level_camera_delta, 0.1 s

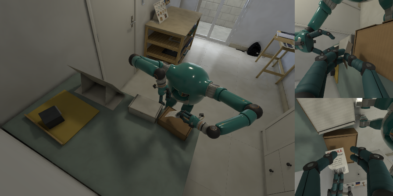R 185 749 628, 31 94 -12, 59 -9 80, 31, tips 0 -25 145, 12 24 147, -12 23 146. L 274 759 528, -59 37 72, 33 92 -20, 0, tips 0 6 144, 12 -4 146, -12 -6 145. Base. Camera 1794, 5 75 66, 100 -7 0

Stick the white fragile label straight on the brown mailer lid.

R499500500500500500501t500500500i500500500m500500500 L517507511496513491500t500483491i500514493m500514493 B500500500
